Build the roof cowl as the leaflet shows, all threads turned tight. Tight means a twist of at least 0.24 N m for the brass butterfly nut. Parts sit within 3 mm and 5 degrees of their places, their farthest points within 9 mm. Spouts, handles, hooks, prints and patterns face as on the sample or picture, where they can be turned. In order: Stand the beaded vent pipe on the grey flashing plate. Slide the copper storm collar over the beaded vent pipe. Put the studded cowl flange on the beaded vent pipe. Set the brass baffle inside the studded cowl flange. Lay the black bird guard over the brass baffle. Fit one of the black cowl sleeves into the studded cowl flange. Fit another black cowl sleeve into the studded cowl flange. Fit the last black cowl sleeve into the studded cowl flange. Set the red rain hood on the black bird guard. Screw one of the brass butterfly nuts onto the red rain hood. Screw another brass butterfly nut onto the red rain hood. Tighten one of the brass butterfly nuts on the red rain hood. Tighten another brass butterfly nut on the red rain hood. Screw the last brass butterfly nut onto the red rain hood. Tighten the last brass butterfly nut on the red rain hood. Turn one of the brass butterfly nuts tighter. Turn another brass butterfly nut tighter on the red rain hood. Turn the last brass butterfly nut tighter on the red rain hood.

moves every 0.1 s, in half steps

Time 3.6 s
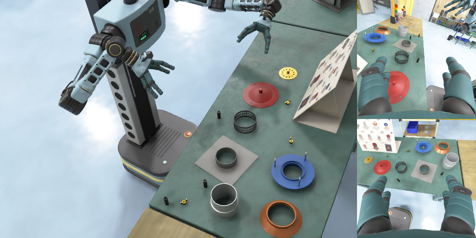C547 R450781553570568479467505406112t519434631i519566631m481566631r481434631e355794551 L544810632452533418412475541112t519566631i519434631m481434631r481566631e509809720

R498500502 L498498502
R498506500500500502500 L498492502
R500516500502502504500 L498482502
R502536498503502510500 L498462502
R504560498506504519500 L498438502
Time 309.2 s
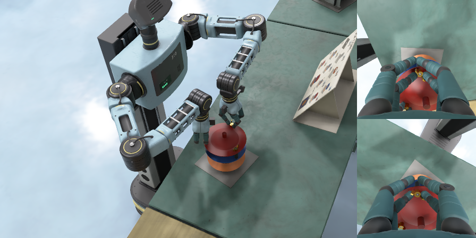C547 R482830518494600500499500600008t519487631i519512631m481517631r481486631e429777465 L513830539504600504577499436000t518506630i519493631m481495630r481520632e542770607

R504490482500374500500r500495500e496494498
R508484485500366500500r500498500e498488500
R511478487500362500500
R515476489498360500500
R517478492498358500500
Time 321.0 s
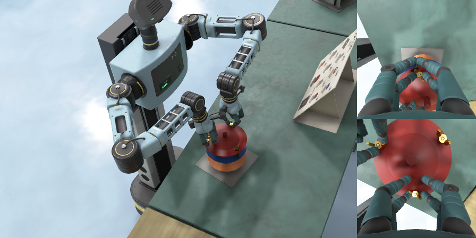C547 R491829517523597500499500400019t519483631i519518631m481517631r481483631e423777464 L513830539504600504577500436000t518506630i519493631m481494630r481519632e542769607

R499504494500568500500
R499502494500574500500t500505500m500496500r500501500
R499502494500574502500t500505500i500494500m500501500r500501500
R501502492502570504500t500505500i500494500m500499499r500501500
R505500494500550504500t500505500i500494500
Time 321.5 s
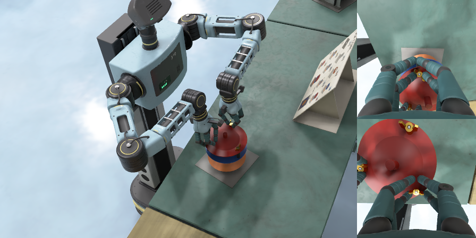C547 R490829515518598490451500413001t519491631i519509631m481521632r481484631e427777465 L513830539504600504577500436000t518506630i519493631m481494630r481519632e542769607

Rt500505500i500495500
Rt500502499i500495498m500492498r500504499
Rt500513494i500480489m500476491r500519492
Rt500517491i500474484m500471487r500525488
R502500500500500498500t500510495i500484492m500486494r500513495
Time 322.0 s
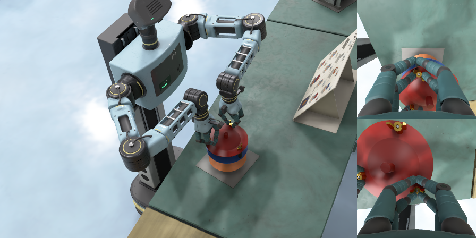C547 R490829514517598488445499417000t519495630i519505631m481509629r481495627e429777465 L513830539504600504577500436000t518506630i519493631m481493630r481519632e542769607

Rt500502499i500495498m500499500r500498502
Rt500501499i500496498m500501500r500495502
Ri500496498r500496502
hold
R502498502500498500500
R502498502498492498500t500502499i500496498
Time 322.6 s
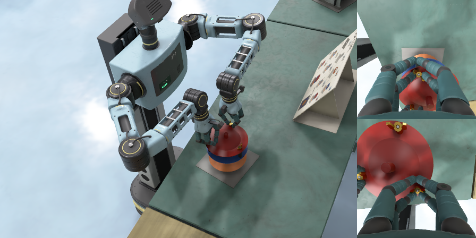C547 R490829514517598489445500416000t519493631i519506631m481512630r481493628e428777465 L513830539504600504577500436000t518506630i519493631m481492630r481519632e542769607

R502498504498482498500 Li500503499
R503498506498472496500
R503498506498468496500
R503498506498468496500
R504492504498476498500t500501499i500498498r500498500 Li500503498
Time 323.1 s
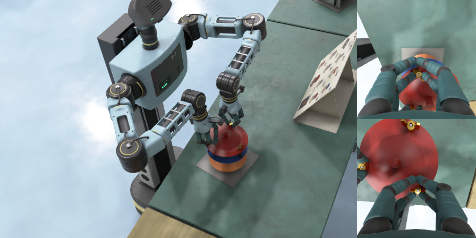C547 R490829515521597491462500407000t519493630i519506631m481513630r481491629e427777465 L513830539504600504577500436000t518506630i519493631m481492630r481518632e542769607

R504480504t500495500i500504500m500501500r500496501
R504464502500496500500t500490501i500511501m500504501r500493502
R502446502500504500500t500489501i500513501m500504501r500493502e502470500
R498438502500518500500i500510500m500504501
R498442502500534502500t500497500i500505500m500504501
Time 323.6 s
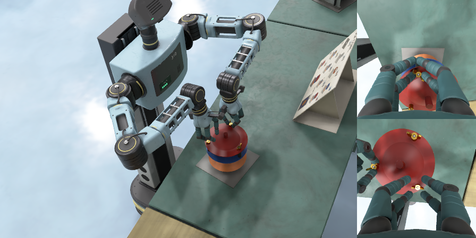C547 R490820515521597491460500408020t519481631i519518631m481517631r481484631e427773465 L513830539503600504577500436000t518506630i519493630m481492631r481518632e542769607

R494458501502552504500i500501500m500502500
R494478501504570504500t500501500r500499500
R492494501504582504500
R492504501504588504500m500499500
R492508501506590505500t500501500i500499500
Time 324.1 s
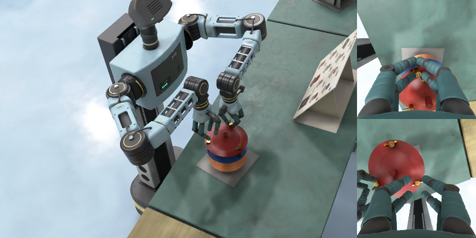C547 R489817515511598485418500442020t519482631i519518631m481518631r481483631e432770467 L513830539503600504577500436000t518506630i519493630m481492631r481518632e542769607

R492508499506590503500
R490508499506590503500
R490508499506590501500e510498505 Li500504499
R490508499506590501500
R490508499506592499500
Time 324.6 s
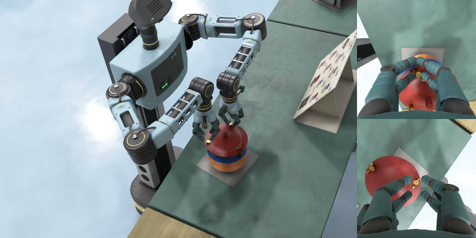C547 R487819514499599486400500506019t519483631i519517631m481517631r481483631e434770467 L513830539503600504577500436000t518506630i519493630m481492631r481518632e542769607

R490508499506592499500
R490508499506590497500
R492506497506590497500
R490506497506590497500
R490508499506588497500
